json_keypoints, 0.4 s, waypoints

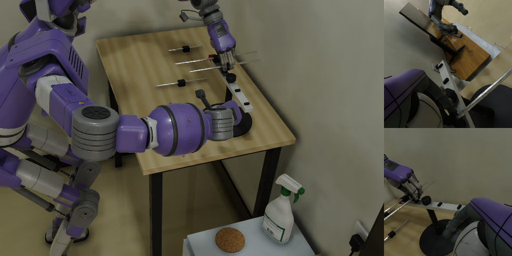R 531 -206 193, -34 66 -67, 89 46 0, 39, tips 15 20 125, 21 74 126, 4 74 125, -12 75 122. L 611 48 194, 29 8 -95, -26 96 0, 14, tips 15 -31 124, 24 -60 126, 6 -61 125, -10 -43 56. Base. Camera 324 -1202 997, 12 75 -65, 99 -11 5
{"right": {"points": [572.6, -284.6, 272.9, 505.1, -219.4, 192.5, 557.7, -191.9, 192.6], "thumb": [14.8, 19.7, 124.6], "index": [21.2, 74.3, 125.7], "middle": [4.1, 74.0, 125.1], "ring": [-12.4, 74.8, 121.8]}, "left": {"points": [576.9, 38.1, 308.3, 606.9, 64.3, 193.8, 615.9, 31.2, 193.8], "thumb": [14.6, -31.3, 124.4], "index": [23.8, -59.9, 126.0], "middle": [5.9, -61.3, 124.9], "ring": [-9.9, -43.3, 55.6]}, "base": [0.0, 0.0, 0.000]}

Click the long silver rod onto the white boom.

{"right": {"points": [572.6, -284.7, 273.0, 505.0, -219.5, 192.5, 557.7, -191.9, 192.6], "thumb": [14.9, 19.6, 125.0], "index": [20.6, 73.8, 125.8], "middle": [4.1, 74.2, 125.1], "ring": [-12.4, 74.5, 121.7]}, "left": {"points": [576.9, 38.0, 299.9, 608.8, 57.2, 185.3, 614.1, 37.9, 185.3], "thumb": [19.0, -56.6, 115.3], "index": [21.9, -45.5, 120.9], "middle": [5.4, -50.9, 120.4], "ring": [-9.9, -43.3, 55.5]}, "base": [0.1, -0.1, 0.000]}
